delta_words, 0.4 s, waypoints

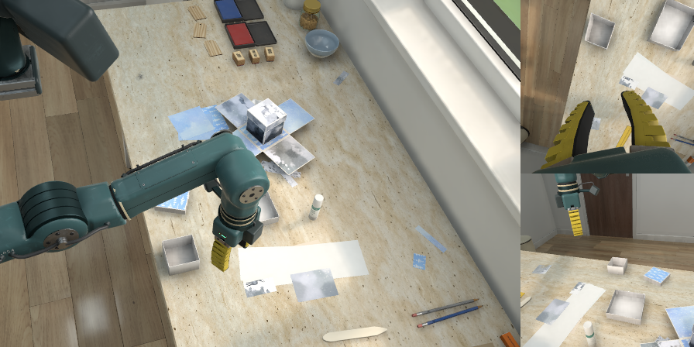R 49 965 563, -1 100 -1, 59 1 81, 49. Camera 1168, 9 78 62, 99 -11 0

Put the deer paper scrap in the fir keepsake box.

R right 63 down 8 away 12 cw 27 tipright 1 close 1
